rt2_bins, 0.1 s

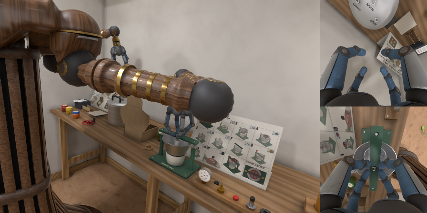R 538 -294 954, 5 1 -100, -87 49 -4, 31, tips 0 -25 176, 26 8 176, 6 26 176, -22 -5 174. L 607 546 1229, 29 17 -94, -93 -17 -32, 69, tips 0 45 179, 45 0 179, 0 -44 179, -44 0 178. Base. Camera -72 -902 1304, 60 76 -25, 80 -60 8

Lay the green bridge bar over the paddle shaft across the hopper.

0 128 128 128 126 135 128 234 128 128 128 128 128 128 128 128 128 128 128 128 128 128 128 128 128 128 165 128 128 128 128 128 128 128 128 128 128 128 128 128 128 128
